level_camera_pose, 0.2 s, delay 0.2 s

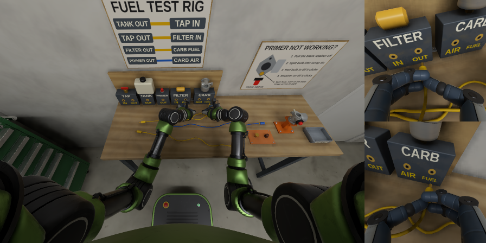R 169 646 537, -10 57 82, 95 -19 25, 0, tips 0 -5 129, 12 3 129, -12 10 132. L 24 645 535, 8 57 82, 96 19 -22, 0, tips 0 5 129, 12 -2 129, -12 -9 132. Base. Head 0 56. Camera 1558, 0 83 56, 100 0 0
R542662384490557582595481525000t500500500i500500500m500500500 L506661384508557582596519478000t500500500i500500500m500500500 B500500500 E500500

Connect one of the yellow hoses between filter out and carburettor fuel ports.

R542660392487555582594480528000t500506497i500497498m500492495 L506660391505550586596521482000t500494496i500502499m500509495
